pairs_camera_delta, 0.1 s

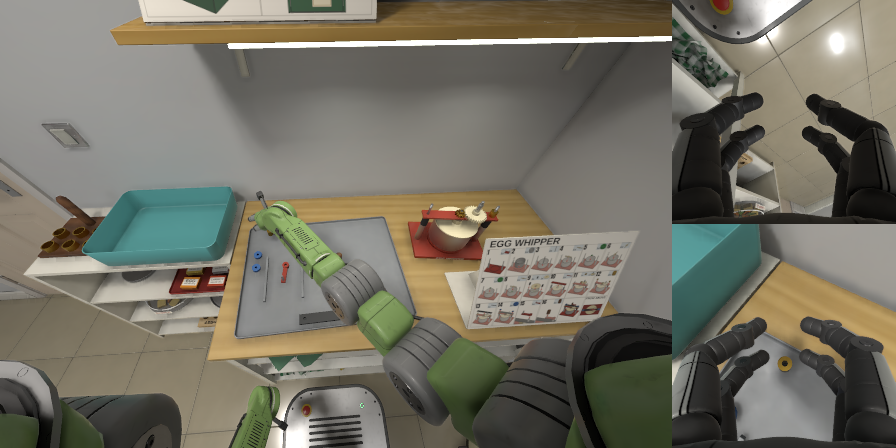R -267 -26 874, -45 -4 89, 80 -46 38, 31, tips 19 -24 147, 18 24 146, -18 24 146, -18 -24 146. L -261 681 827, -23 70 67, -45 53 -71, 40, tips 18 28 147, 18 -28 147, -18 -28 147, -18 28 147. Base. Camera 1618, 0 -64 -77

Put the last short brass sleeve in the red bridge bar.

R: position x=+0 y=+7 z=+8 thumb thumb_x=+0 thumb_y=+0 thumb_z=+0 index index_x=+0 index_y=-1 index_z=+0 middle middle_x=+0 middle_y=-1 middle_z=+0 ring ring_x=+0 ring_y=+1 ring_z=+0 | L: position x=+0 y=+0 z=+0 rotation rx=+0.0 ry=-0.1 rz=+0.1 grip=-1 index index_x=+0 index_y=+0 index_z=+0 middle middle_x=+0 middle_y=+0 middle_z=+0 ring ring_x=+0 ring_y=+1 ring_z=+0 | base forward=+0 left=+0 turn_left=+0.0
